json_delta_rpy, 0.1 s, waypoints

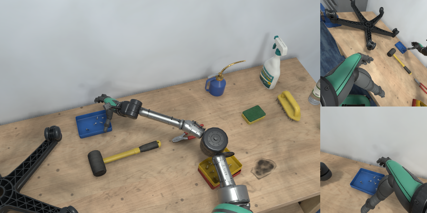R 777 -400 114, 44 39 -81, 72 -69 6, 96, tips 15 -31 112, 21 124 112, 4 124 113, -13 125 109, -29 119 90. L 423 21 248, 0 -81 -59, -90 -26 36, 96, tips 15 12 123, 21 -106 124, 4 -106 125, -13 -107 122, -28 -104 102. Camera 181 225 1294, 26 -54 -80, -89 -46 2

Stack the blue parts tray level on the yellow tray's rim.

{"right": {"position": {"x": 31.1, "y": 1.8, "z": -10.7}, "rotation": {"roll": -0.3, "pitch": -0.7, "yaw": 1.7}, "thumb": {"thumb_x": 0.6, "thumb_y": -0.4, "thumb_z": -0.9}, "index": {"index_x": 0.1, "index_y": 0.9, "index_z": -0.9}, "middle": {"middle_x": 0.1, "middle_y": 0.0, "middle_z": -0.1}, "ring": {"ring_x": 0.1, "ring_y": 0.0, "ring_z": 0.0}, "little": {"little_x": -0.1, "little_y": 1.5, "little_z": -1.9}}, "left": {"position": {"x": -0.1, "y": -0.2, "z": 0.3}}}
